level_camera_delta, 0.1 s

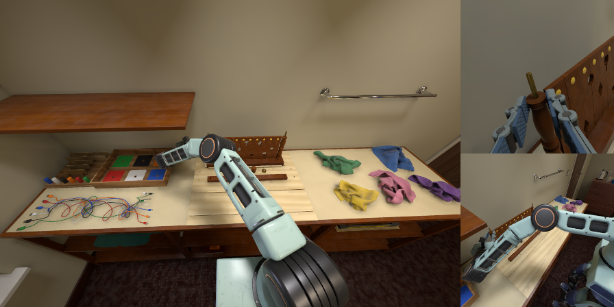R -138 583 700, 60 21 77, 79 0 -62, 28. Base. Camera 813, 0 70 71, 100 0 0

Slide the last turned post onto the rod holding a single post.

R500506500500499500492
